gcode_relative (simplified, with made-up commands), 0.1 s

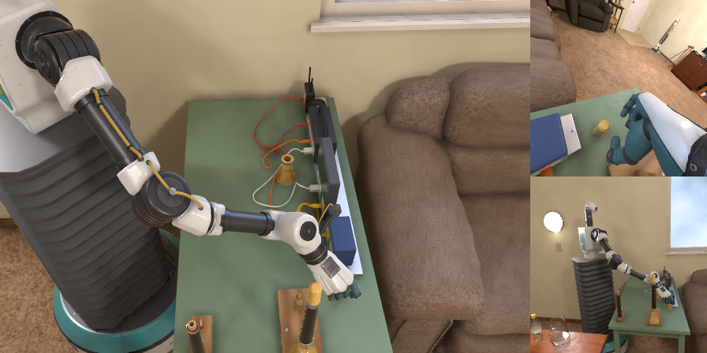R 247 -760 833, 20 -1 -98, -5 -100 0, 24, tips 16 20 106, 16 74 107, 7 43 74, -10 40 66, -21 39 60. Base. Camera -306 -1015 1922, 48 44 -76, 69 -72 1

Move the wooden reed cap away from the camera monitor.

G91 G1 X5.3 Y-0.3 Z-8.6 A0.0 B0.0 C0.0 S24.0
